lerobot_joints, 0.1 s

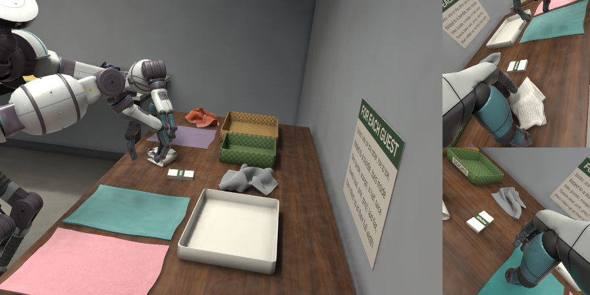R joints 108 58 -60 108 68 -74 28, 790 -262 931, 0 -1 -100, 95 31 0, 49, tips 21 23 153, 30 93 154, 6 93 154. L joints 103 44 -58 111 71 -76 15, 738 84 893, -3 2 -100, -71 71 4, 91, tips 21 -3 154, 30 -114 155, 6 -114 155. Torso joints 292. Base. Camera 1146 -1434 1402, -10 94 -33, 99 14 9
{"right_j1.pos": 108.0, "right_j2.pos": 57.9, "right_j3.pos": -60.4, "right_j4.pos": 107.6, "right_j5.pos": 67.7, "right_j6.pos": -74.0, "right_j7.pos": 28.4, "right_grip.pos": 42, "right_thumb_x.pos": 21.5, "right_thumb_y.pos": 23.0, "right_thumb_z.pos": 153.2, "right_index_x.pos": 29.7, "right_index_y.pos": 92.8, "right_index_z.pos": 154.3, "right_middle_x.pos": 5.8, "right_middle_y.pos": 92.9, "right_middle_z.pos": 154.3, "left_j1.pos": 103.0, "left_j2.pos": 43.9, "left_j3.pos": -58.2, "left_j4.pos": 110.7, "left_j5.pos": 71.0, "left_j6.pos": -76.2, "left_j7.pos": 15.1, "left_grip.pos": 76, "left_thumb_x.pos": 21.4, "left_thumb_y.pos": -2.6, "left_thumb_z.pos": 153.5, "left_index_x.pos": 29.8, "left_index_y.pos": -113.8, "left_index_z.pos": 155.0, "left_middle_x.pos": 5.7, "left_middle_y.pos": -113.7, "left_middle_z.pos": 154.7, "t1.pos": 291.6, "forward.pos": 0.0, "left.pos": 0.0, "turn_left.pos": 0.0}

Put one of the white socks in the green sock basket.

{"right_j1.pos": 108.1, "right_j2.pos": 57.9, "right_j3.pos": -60.4, "right_j4.pos": 107.6, "right_j5.pos": 67.7, "right_j6.pos": -74.0, "right_j7.pos": 28.4, "right_grip.pos": 42, "right_thumb_x.pos": 21.6, "right_thumb_y.pos": 23.2, "right_thumb_z.pos": 153.2, "right_index_x.pos": 29.6, "right_index_y.pos": 92.9, "right_index_z.pos": 154.2, "right_middle_x.pos": 5.8, "right_middle_y.pos": 93.3, "right_middle_z.pos": 154.8, "left_j1.pos": 103.2, "left_j2.pos": 44.2, "left_j3.pos": -57.8, "left_j4.pos": 112.7, "left_j5.pos": 66.4, "left_j6.pos": -77.3, "left_j7.pos": 23.3, "left_grip.pos": 91, "left_thumb_x.pos": 21.4, "left_thumb_y.pos": 7.4, "left_thumb_z.pos": 153.5, "left_index_x.pos": 29.8, "left_index_y.pos": -122.8, "left_index_z.pos": 154.9, "left_middle_x.pos": 5.7, "left_middle_y.pos": -123.7, "left_middle_z.pos": 154.7, "t1.pos": 291.6, "forward.pos": 0.1, "left.pos": 0.0, "turn_left.pos": 0.0}
